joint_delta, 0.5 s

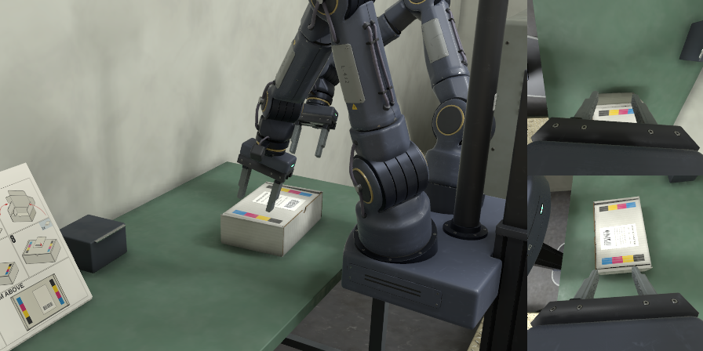R joints 15 31 11 101 10 55 70, 446 -153 951, -9 56 -82, 99 14 0, 60. L joints -32 16 -20 131 -41 29 -36, 372 176 942, 25 4 -97, 95 15 26, 60. Torso joints 524. Base. Camera -388 1267 1483, 53 -78 -34, -82 -57 1

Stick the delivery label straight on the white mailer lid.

done
